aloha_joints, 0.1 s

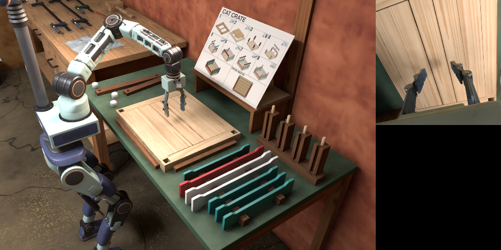R joints 151 -61 93 108 64 79 14, 442 -206 112, 2 0 -100, -100 -1 -2, 76. Torso joints 363. Base. Camera -249 -1382 1001, 44 68 -58, 84 -54 0
[2.636, -1.064, 1.618, 1.885, 1.112, 1.376, 0.241, 0.55, 0.363, 0.000, 0.000, 0.000]

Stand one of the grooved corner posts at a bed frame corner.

[2.637, -1.059, 1.613, 1.875, 1.102, 1.385, 0.248, 0.55, 0.363, 0.000, 0.000, 0.000]
